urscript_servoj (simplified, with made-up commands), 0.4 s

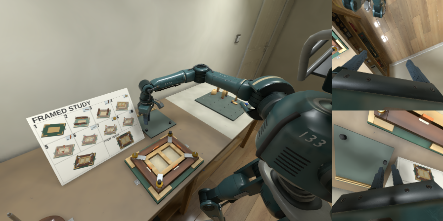R joints 91 51 -100 75 -87 82 -140, 538 -357 900, -1 -1 -100, 27 96 -1, 22. L joints -19 123 29 124 120 -78 44, 349 290 1056, 0 0 -100, 0 100 0, 110. Torso joints 379. Base. Camera 482 296 1432, -6 -82 -57, -100 3 6
right: servoj([1.5805, 0.8896, -1.7398, 1.3103, -1.5252, 1.4270, -2.4477])
right: rq_move(204)
left: servoj([-0.3288, 2.1508, 0.4981, 2.1564, 2.0897, -1.3607, 0.7689])
left: rq_move(0)
set_torso([0.379])
set_base([0.000, 0.000, 0.0000])

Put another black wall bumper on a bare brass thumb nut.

right: servoj([1.5048, 0.8795, -1.7500, 1.2465, -1.5504, 1.3481, -2.6812])
